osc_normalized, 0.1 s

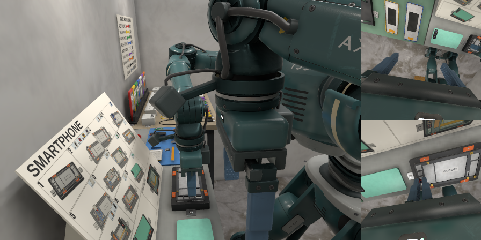R 352 46 871, -1 -1 -100, 0 -100 1, 8. L 301 316 1051, 0 0 -100, 0 -100 0, 110. Base. Camera 368 562 1248, 1 -94 -35, -100 1 -5

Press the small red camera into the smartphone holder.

[0.000, 0.000, 0.000, 0.000, 0.000, 0.000, 1.00, 0.000, 0.000, 0.000, 0.000, 0.000, 0.000, -1.00, 0.000, 0.000, 0.000]
